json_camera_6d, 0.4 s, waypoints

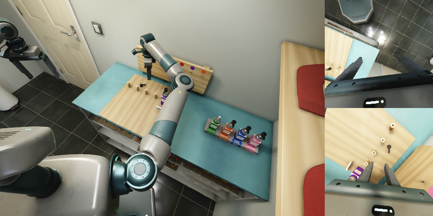R -93 -229 1026, -4 57 82, -1 -82 57, 42. L -659 -179 804, -4 57 82, -99 7 -9, 128. Base. Camera 894, 4 -56 -82
{"right": {"position": [-0.093, -0.229, 1.026], "rotation": [-0.999, -0.015, -0.039, -0.010, -0.819, 0.574], "gripper": 0.042}, "left": {"position": [-0.659, -0.179, 0.804], "rotation": [0.108, 0.822, -0.560, -0.993, 0.066, -0.094], "gripper": 0.128}, "base": [0.000, 0.000, 0.000]}

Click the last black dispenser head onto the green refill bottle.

{"right": {"position": [-0.165, -0.221, 1.122], "rotation": [-0.948, 0.240, -0.208, -0.315, -0.791, 0.525], "gripper": 0.042}, "left": {"position": [-0.660, -0.179, 0.804], "rotation": [0.108, 0.822, -0.559, -0.993, 0.067, -0.093], "gripper": 0.128}, "base": [0.000, 0.000, 0.001]}
